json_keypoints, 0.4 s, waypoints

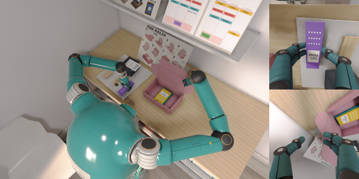R 574 -147 254, 47 25 -84, -76 60 -25, 50, tips 0 -34 145, 12 33 147, -12 33 147. L 369 264 38, 0 -1 -100, 4 100 -1, 37, tips 0 26 145, 12 -28 146, -12 -28 147. Base. Camera -91 -382 1190, 35 42 -84, 66 -74 -9
{"right": {"points": [517.1, -177.6, 354.8, 600.8, -168.3, 262.4, 547.3, -125.9, 245.0], "thumb": [0.0, -34.4, 145.3], "index": [11.5, 33.2, 146.7], "middle": [-11.5, 33.0, 146.6]}, "left": {"points": [369.7, 265.0, 158.0, 370.7, 292.9, 37.9, 368.2, 235.9, 38.2], "thumb": [0.0, 26.2, 145.3], "index": [11.5, -28.0, 146.4], "middle": [-11.5, -28.1, 146.5]}, "base": [0.0, 0.0, 0.000]}

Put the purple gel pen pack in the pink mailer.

{"right": {"points": [517.2, -177.7, 354.9, 601.0, -168.5, 262.5, 547.4, -126.0, 245.0], "thumb": [0.0, -34.6, 145.3], "index": [11.5, 33.3, 146.7], "middle": [-11.5, 33.1, 146.5]}, "left": {"points": [370.8, 246.5, 223.5, 371.5, 267.1, 103.4, 369.6, 224.7, 103.6], "thumb": [0.0, 14.8, 142.0], "index": [11.5, -19.6, 144.8], "middle": [-11.5, -19.6, 144.9]}, "base": [-0.1, -0.2, 0.000]}
